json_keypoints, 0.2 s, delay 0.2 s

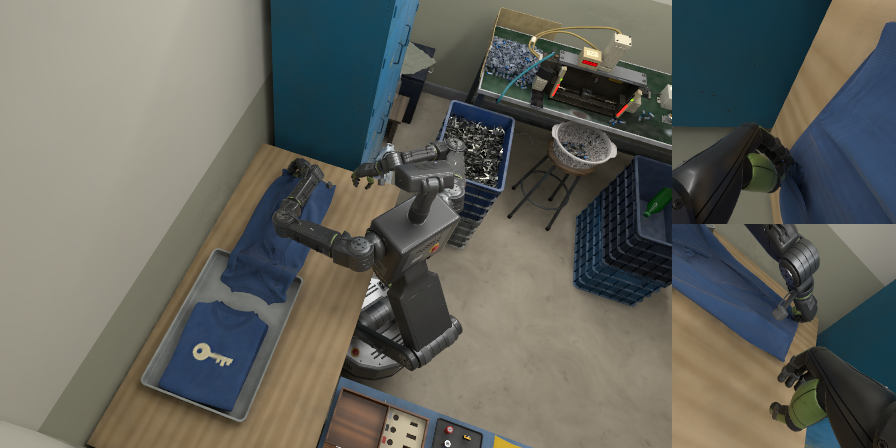R 391 -98 900, -1 0 -100, 82 57 -1, 30, tips 14 24 124, 21 69 125, 4 69 125, -13 70 121, -27 72 109. L 633 94 838, 42 41 -81, -71 71 0, 0, tips 13 -50 120, 22 -56 126, 5 -53 125, -13 -49 122, -28 -50 109. Base. Camera -442 823 2490, 39 -37 -84, -58 -81 9
{"right": {"points": [392.1, -98.1, 1019.5, 370.6, -111.9, 899.7, 411.6, -83.5, 899.4], "thumb": [14.5, 24.3, 124.5], "index": [21.0, 69.0, 125.3], "middle": [4.0, 69.3, 125.4], "ring": [-12.8, 69.6, 121.4], "little": [-27.3, 71.6, 109.0]}, "left": {"points": [583.5, 44.0, 934.8, 626.3, 100.8, 837.6, 640.4, 86.7, 837.6], "thumb": [13.4, -50.2, 120.1], "index": [22.3, -55.8, 126.0], "middle": [4.5, -52.7, 124.7], "ring": [-12.7, -48.7, 121.7], "little": [-27.9, -50.3, 109.5]}, "base": [0.0, 0.0, 0.000]}

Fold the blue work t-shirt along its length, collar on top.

{"right": {"points": [392.0, -98.1, 1019.5, 370.4, -111.8, 899.6, 411.6, -83.3, 899.4], "thumb": [14.6, 24.1, 124.5], "index": [21.1, 68.9, 125.3], "middle": [4.0, 68.5, 125.4], "little": [-27.3, 71.7, 109.0]}, "left": {"points": [572.7, 33.0, 939.6, 615.9, 90.3, 842.9, 630.0, 76.1, 842.9], "thumb": [19.2, -71.0, 108.2], "index": [19.5, -36.0, 116.9], "middle": [4.9, -45.4, 121.2], "ring": [-12.6, -49.1, 121.7], "little": [-27.8, -50.7, 109.5]}}
